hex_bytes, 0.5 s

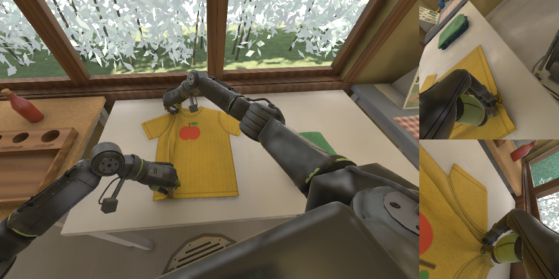R -162 530 574, -9 95 29, -99 -6 -8, 0, tips 15 38 125, 20 53 126, 8 53 127, -12 47 122, -28 49 109. L -132 530 199, 0 100 0, -100 1 -9, 0, tips 15 -36 125, 22 -51 126, 4 -51 125, -12 -48 122, -28 -49 109. Base. Head -20 52. Camera 546, 0 79 61, 100 0 0

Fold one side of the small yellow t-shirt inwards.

7D88077A8800800800FFF8008008008008008008008008008008008008008008007FD7F6799800800800FFF8008008008008008008007FA80C800800800800800800800800800800800
